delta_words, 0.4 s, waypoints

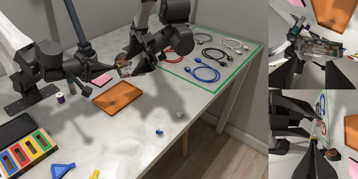R -86 361 540, 83 18 53, -8 98 -20, 3. L -20 376 566, -87 46 -20, 39 36 -85, 60. Camera 513, -1 64 76, 100 2 0

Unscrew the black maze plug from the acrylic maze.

R right 0 tipaway 0 open 17 L right 0 tipaway 0 close 10
